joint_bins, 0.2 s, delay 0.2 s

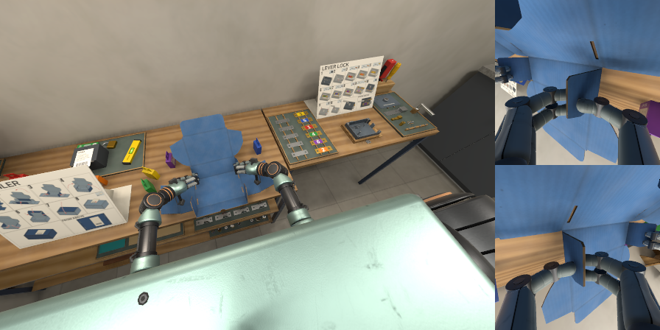R joints -3 -3 86 49 -47 -132, 538 -82 64, 63 58 -52, -45 81 36, 1, tips 0 -11 128, 12 8 129, -12 8 130. L joints -5 5 88 57 -45 -130, 533 138 64, 65 -55 -52, 42 83 -37, 2, tips 0 8 124, 12 -12 130, -12 -12 131. Torso joints 825. Base. Camera 112 -19 771, 50 -13 -86, -26 -97 0

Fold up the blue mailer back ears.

128 128 129 128 128 128 0 128 128 128 128 128 128 128 128 128 127 128 129 128 128 128 0 128 126 126 128 128 129 128 127 130 128 128 128 128
